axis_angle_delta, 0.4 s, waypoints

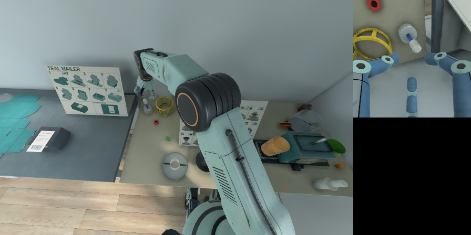R 479 510 950, 13 26 -96, 47 83 29, 46, tips 0 -31 146, 27 15 146, -27 15 146. Base. Camera 42 226 1462, 52 12 -85, 23 -97 0

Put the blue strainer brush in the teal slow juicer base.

position: 0.3 3.6 -2.4; rotation: 0.08 -0.42 0.90 3.4; gripper: 4.6; thumb: 0.0 0.0 0.0; index: 0.0 0.0 0.0; middle: 0.0 0.0 0.0
base: 0.0 0.0 0.0
